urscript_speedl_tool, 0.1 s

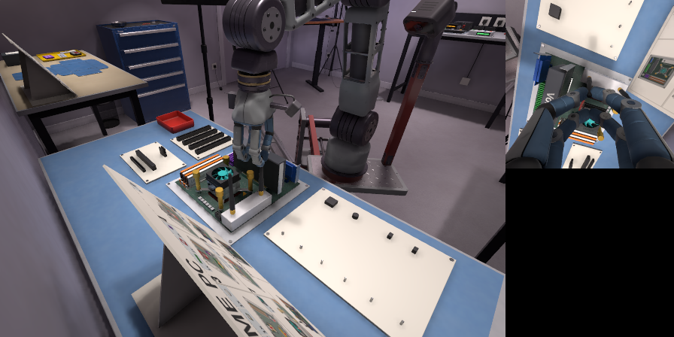R 1 297 456, 0 100 -1, -41 -1 -91, 1, tips 18 -9 146, 18 9 147, -18 5 145, -18 -6 145. Base. Camera 439, 0 59 81, 100 1 0

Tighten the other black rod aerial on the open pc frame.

speedl(in_tool([0.005, -0.034, 0.001, -0.02, 0.00, 2.03]), a=5)
rq_move(255)
set_thumb([0.000, 0.000, 0.000])
set_index([0.000, 0.000, 0.000])
set_middle([0.000, 0.000, 0.000])
set_ring([0.000, 0.000, 0.000])
set_base([0.000, 0.000, 0.00])
